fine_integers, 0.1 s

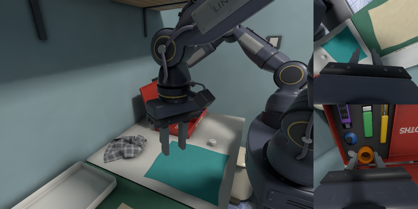R 565 -289 60, 0 0 -100, 0 100 0, 47. L 332 315 211, 0 -1 -100, 57 82 0, 35. Base. Camera 190 631 451, 47 -81 -36, -87 -49 -4
56502,-28887,6006,-38,-31402,58,4680,33182,31457,21068,9308,29956,-82,3493,0,0,0

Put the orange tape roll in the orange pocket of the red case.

56557,-28886,5723,-40,-31740,64,3686,33178,31460,21070,9307,29952,-98,3493,-3,-11,-4
